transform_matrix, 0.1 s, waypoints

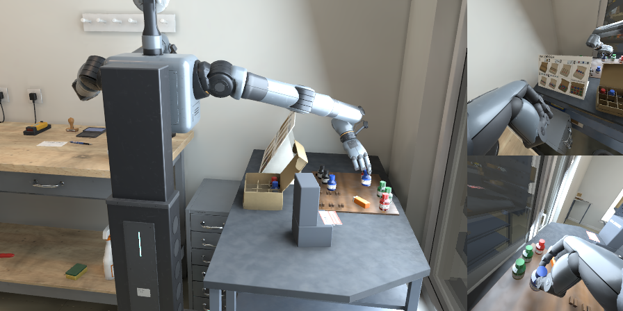R 328 -759 107, -1 -36 -93, -99 -13 6, 8, tips 16 28 123, 25 61 124, 6 43 70, -13 40 62. L 421 -18 396, -26 -19 -95, -78 62 9, 0, tips 24 -44 80, 23 -47 124, 6 -44 75, -13 -40 67. Base. Camera -1327 -502 723, 93 16 -33, 17 -99 0
right matrix: 0.138 -0.990 -0.006 0.328 -0.923 -0.126 -0.364 -0.759 0.360 0.056 -0.931 0.107; gripper: 0.008; thumb: 0.016 0.028 0.123; index: 0.025 0.061 0.124; middle: 0.006 0.043 0.070; ring: -0.013 0.040 0.062
left matrix: -0.568 -0.780 -0.262 0.421 -0.763 0.619 -0.186 -0.018 0.308 0.094 -0.947 0.396; gripper: 0.000; thumb: 0.024 -0.044 0.080; index: 0.023 -0.047 0.124; middle: 0.006 -0.044 0.075; ring: -0.013 -0.040 0.067
base: 0.000 0.000 0.000

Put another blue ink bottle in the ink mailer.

right matrix: 0.128 -0.992 -0.011 0.327 -0.923 -0.115 -0.366 -0.750 0.362 0.057 -0.930 0.198; gripper: 0.000; thumb: 0.018 0.037 0.121; index: 0.024 0.053 0.122; middle: 0.006 0.043 0.066; ring: -0.013 0.041 0.058
left matrix: -0.562 -0.783 -0.268 0.420 -0.765 0.615 -0.192 -0.018 0.315 0.097 -0.944 0.396; index: 0.023 -0.048 0.124
base: 0.000 0.000 -0.001
